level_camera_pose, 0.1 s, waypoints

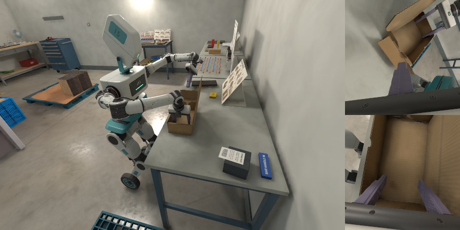R 25 643 851, 11 92 37, 97 -1 -26, 84. L 93 532 1179, -26 70 -66, -54 -67 -50, 0. Base. Camera 699, -4 57 82, 100 6 0
R506661463511592537597499474084 L523633545474570434446433450000 B500500500

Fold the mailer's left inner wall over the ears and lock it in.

R507666462511592537597499474084 L525637546476567430459427445000
